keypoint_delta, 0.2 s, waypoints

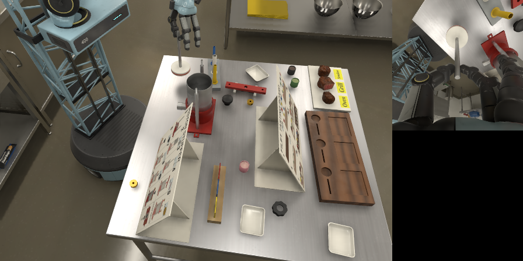R -97 754 1077, -20 97 -17, 66 0 -75, 7, tips 0 -17 175, 30 96 175, 0 13 177, -30 96 176. Base. Camera 1024, -2 81 59, 100 2 0

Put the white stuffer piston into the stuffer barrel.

R503447493503500499492500507t500524488i500499501m500463478r500499501
